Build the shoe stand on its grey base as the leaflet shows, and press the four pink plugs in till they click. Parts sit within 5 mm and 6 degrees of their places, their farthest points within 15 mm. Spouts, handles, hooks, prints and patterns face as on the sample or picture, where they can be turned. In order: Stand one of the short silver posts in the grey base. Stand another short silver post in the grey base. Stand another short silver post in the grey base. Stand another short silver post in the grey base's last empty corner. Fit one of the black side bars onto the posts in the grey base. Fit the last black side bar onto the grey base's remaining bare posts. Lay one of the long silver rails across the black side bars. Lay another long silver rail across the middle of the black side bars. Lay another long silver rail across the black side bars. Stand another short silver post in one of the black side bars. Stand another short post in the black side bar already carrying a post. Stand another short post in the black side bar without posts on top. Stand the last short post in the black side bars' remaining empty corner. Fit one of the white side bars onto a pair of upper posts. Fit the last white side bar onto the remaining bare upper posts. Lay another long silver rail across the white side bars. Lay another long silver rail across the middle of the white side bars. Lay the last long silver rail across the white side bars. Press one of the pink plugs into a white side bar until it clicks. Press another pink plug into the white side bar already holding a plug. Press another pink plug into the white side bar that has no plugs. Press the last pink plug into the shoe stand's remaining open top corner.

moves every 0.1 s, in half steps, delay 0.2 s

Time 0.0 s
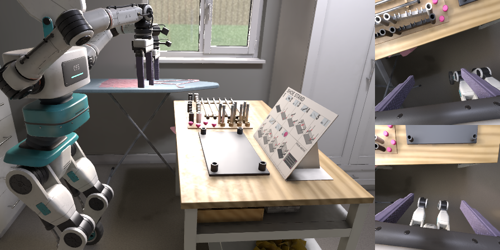C522 R458565523500600500490500400128e417510461 L456583614500600500491500400128e393515656

hold
R500494500 L500494500
R500482500e500482500 L500482500e500482500
R500466500e500464500 L500466500e500464500
R500454500e500456500 L500454500e500456500
R500450500e499456503 L500450500e499456498
R500454500e499458503 L500454500e499458498
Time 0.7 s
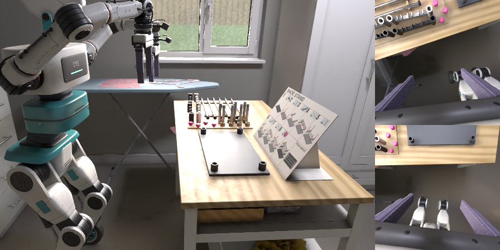C522 R458557523500600500490500400128e417503462 L456576615500600500491500400128e393509656

R500460500e500462500 L500460500e500460500
R500468500e501464497 L500468500e501462502
R500482500e503470497 L500480500e502472504
hold
hold
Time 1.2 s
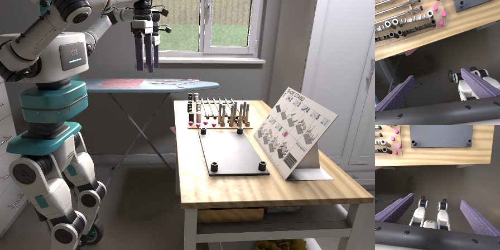C522 R458547523500600500490500400128e417492461 L456566614500600500491500400128e393498656

hold
hold
hold
R484500481
R465502458
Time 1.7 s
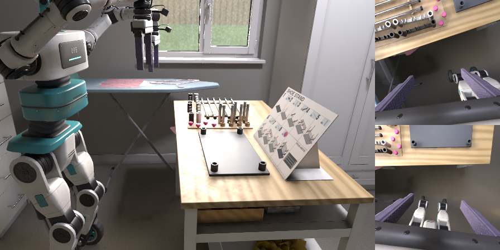C522 R458548523500600500490500400128e417492461 L456566614500600500491500400128e393498656

R450502436 L499500498
R440504423
R434506419e453500411
R434506419e447504414
R434506417e444512417
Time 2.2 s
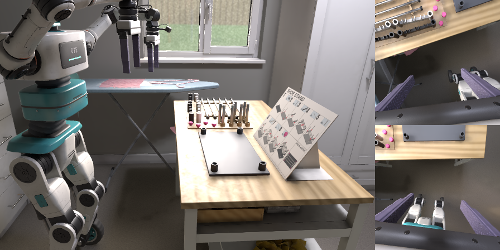C522 R444549506501600500490500400128e408492440 L456566614500600500491500400128e393498656

R434506417
R434506417
R432504418
R432504418
R434506417
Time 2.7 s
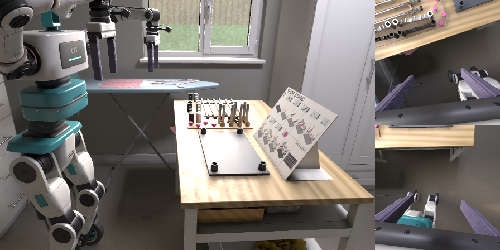C522 R426550483501600501490501400128e391499418 L456566614500600500491500400128e393498656

R436506418e423544445
R438504424
R449504439
R465502456
R482500477
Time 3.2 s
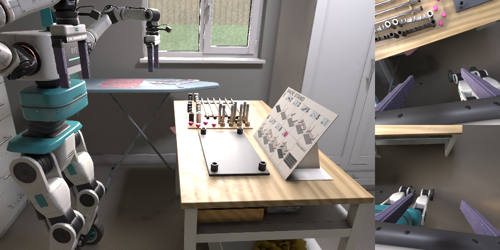C522 R409552463501600501490501400128e371512403 L456566614500600500491500400128e393498656

hold
R500500500
hold
hold
hold
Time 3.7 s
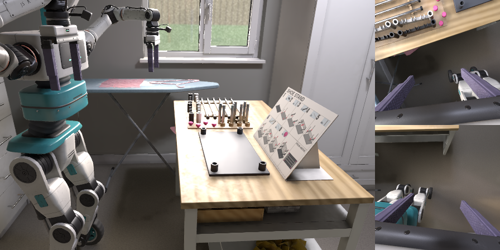C522 R406552460500600500490500400128e369514402 L456566614500600500491500400128e393498656

L500498504
L498498512499498498500
L497496519e484504509
L494496522499498498500e481502508
L495496524499496498500e479506513
L492496529499496498500e478512515
